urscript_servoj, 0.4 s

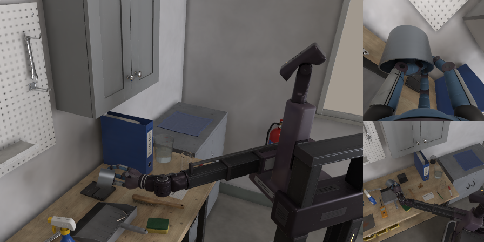R joints -95 153 174 -87 -47 164, 140 949 245, 66 75 -4, 74 -63 24, 5, tips 0 1 142, 12 11 150, -11 10 150. Torso joints 675. Camera -1042 1122 1063, 83 -35 -43, -37 -93 5
servoj([-1.6653, 0.153, 0.174, -1.5155, -0.8155, 2.8605])
rq_move(246)
set_thumb([0.000, 0.001, 0.142])
set_index([0.012, 0.011, 0.150])
set_middle([-0.011, 0.010, 0.150])
set_torso([0.675])

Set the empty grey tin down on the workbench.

servoj([-1.6644, 0.153, 0.175, -1.5030, -0.8194, 2.5573])
rq_move(255)
set_thumb([0.000, 0.014, 0.132])
set_index([0.002, -0.002, 0.144])
set_middle([-0.001, -0.002, 0.144])
